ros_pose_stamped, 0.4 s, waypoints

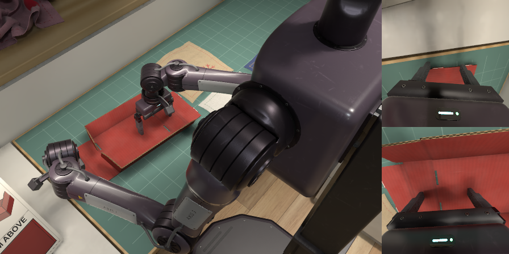R 506 -6 15, 1 0 -100, 11 99 0, 110. L 519 326 25, 24 -3 -97, 96 -17 24, 75. Base. Camera -75 503 979, 39 -47 -79, -75 -67 3
right_pose: {position: {x: 0.5061, y: -0.0063, z: 0.0148}, orientation: {x: 0.055, y: 0.998, z: 0.000, w: 0.006}}
right_gripper: {position: 0.1100}
left_pose: {position: {x: 0.5186, y: 0.3260, z: 0.0245}, orientation: {x: 0.759, y: 0.640, z: 0.083, w: 0.087}}
left_gripper: {position: 0.0753}
base: {forward: 0.0000, left: 0.0000, turn_left: 0.000}

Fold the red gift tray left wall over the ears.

right_pose: {position: {x: 0.5001, y: -0.0064, z: 0.0010}, orientation: {x: 0.057, y: 0.998, z: 0.004, w: -0.002}}
left_pose: {position: {x: 0.5195, y: 0.3216, z: 0.0286}, orientation: {x: 0.745, y: 0.656, z: 0.078, w: 0.091}}
left_gripper: {position: 0.0747}
base: {forward: 0.0000, left: -0.0001, turn_left: 0.000}
